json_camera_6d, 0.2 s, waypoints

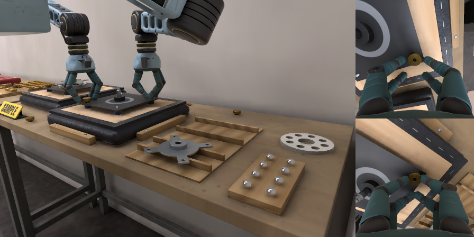R -92 -77 830, 3 95 30, 100 0 -9, 18, tips 17 -17 130, 19 17 131, -19 5 126, -19 -5 126. L -304 -72 835, 3 96 29, -82 19 -54, 34, tips 19 25 131, 19 -25 131, -19 -24 131, -19 24 131. Base. Camera 255, -3 -95 -30
{"right": {"position": [-0.092, -0.077, 0.830], "rotation": [0.091, -0.297, 0.951, 0.996, 0.001, -0.095], "gripper": 0.018, "thumb": [0.017, -0.017, 0.130], "index": [0.019, 0.017, 0.131], "middle": [-0.019, 0.005, 0.126], "ring": [-0.019, -0.005, 0.126]}, "left": {"position": [-0.304, -0.072, 0.835], "rotation": [0.573, 0.220, -0.789, -0.819, 0.190, -0.542], "gripper": 0.034, "thumb": [0.019, 0.025, 0.131], "index": [0.019, -0.025, 0.131], "middle": [-0.019, -0.024, 0.131], "ring": [-0.019, 0.024, 0.131]}, "base": [0.000, 0.000, 0.000]}

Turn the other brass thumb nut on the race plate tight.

{"right": {"position": [-0.095, -0.078, 0.832], "rotation": [0.274, -0.296, 0.915, 0.961, 0.055, -0.270], "gripper": 0.003, "thumb": [0.018, 0.011, 0.115], "index": [0.015, -0.023, 0.103], "middle": [-0.019, -0.022, 0.107], "ring": [-0.019, 0.022, 0.107]}, "left": {"position": [-0.304, -0.072, 0.835], "rotation": [0.581, 0.218, -0.784, -0.814, 0.191, -0.549], "gripper": 0.034, "thumb": [0.020, 0.025, 0.131], "index": [0.019, -0.025, 0.131], "middle": [-0.019, -0.024, 0.131], "ring": [-0.019, 0.024, 0.131]}, "base": [0.000, -0.001, 0.000]}
